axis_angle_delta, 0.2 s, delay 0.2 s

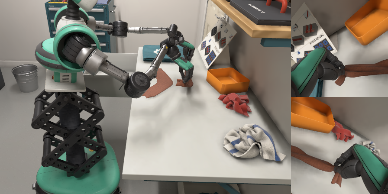R 603 -155 897, 3 -1 -100, 80 -60 3, 0, tips 16 39 125, 22 52 126, 3 46 125, -12 47 122, -28 49 109. L 729 87 900, 5 1 -100, -100 4 -5, 0, tips 15 -39 125, 22 -52 126, 3 -47 125, -12 -47 122, -28 -49 110. Base. Camera 30 -1280 1520, 25 82 -51, 96 -28 2

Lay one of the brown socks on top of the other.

right position: -4.9 0.7 6.1; rotation: 0.13 0.39 0.91 4.3; thumb: 0.5 4.3 -2.7; index: -0.4 -2.6 -1.4; middle: 0.3 -1.1 -0.7; little: 0.0 0.0 0.0
left position: -4.7 0.7 6.1; rotation: 0.02 0.61 -0.79 3.1; gripper: 0.0; thumb: 0.7 -4.7 -2.9; index: -0.3 2.7 -1.4; middle: 0.2 1.2 -0.7; ring: 0.0 0.0 0.0; little: 0.0 0.0 0.0
base: 0.0 0.0 0.0
